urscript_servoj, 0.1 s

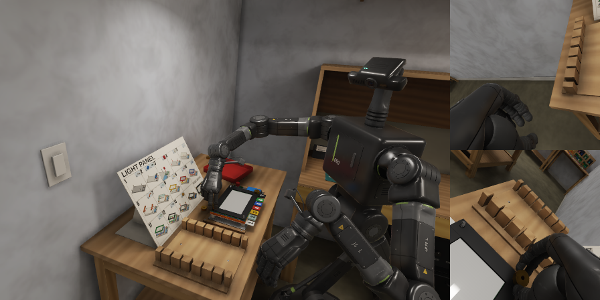R joints 81 33 -93 77 106 -47 -37, 541 -77 61, 2 2 -100, 30 95 2, 17, tips 14 29 124, 24 61 125, 6 62 126, -10 43 56, -22 41 51. L joints 23 40 -6 125 29 -104 36, 433 321 124, 0 0 -100, -97 -24 0, 18, tips 15 -30 125, 21 -63 125, 4 -64 126, -13 -64 121, -27 -65 109. Torso joints 359. Base. Camera 651 786 656, -15 -92 -37, -99 14 6
servoj([1.4197, 0.5692, -1.6234, 1.3479, 1.8471, -0.8281, -0.6496]) # right
rq_move(209) # right
set_thumb([0.014, 0.029, 0.124]) # right
set_index([0.024, 0.061, 0.125]) # right
set_middle([0.006, 0.062, 0.126]) # right
set_ring([-0.010, 0.043, 0.056]) # right
set_little([-0.022, 0.041, 0.051]) # right
servoj([0.3994, 0.6950, -0.1064, 2.1790, 0.5136, -1.8126, 0.6215]) # left
rq_move(207) # left
set_thumb([0.015, -0.030, 0.125]) # left
set_index([0.021, -0.063, 0.125]) # left
set_middle([0.004, -0.064, 0.126]) # left
set_ring([-0.013, -0.064, 0.121]) # left
set_little([-0.027, -0.065, 0.109]) # left
set_torso([0.359])
set_base([0.000, 0.000, 0.0000])

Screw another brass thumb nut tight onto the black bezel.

servoj([1.5074, 0.6045, -1.7767, 1.4994, 1.5725, -0.6568, -0.0884]) # right
rq_move(249) # right
set_thumb([0.017, 0.052, 0.116]) # right
set_index([0.022, 0.052, 0.122]) # right
set_middle([0.005, 0.049, 0.120]) # right
set_ring([-0.011, 0.042, 0.056]) # right
set_little([-0.021, 0.041, 0.052]) # right
servoj([0.3973, 0.6950, -0.1064, 2.1787, 0.5125, -1.8104, 0.6216]) # left
set_thumb([0.015, -0.031, 0.125]) # left
set_middle([0.004, -0.063, 0.126]) # left
set_base([0.000, 0.000, -0.0001])
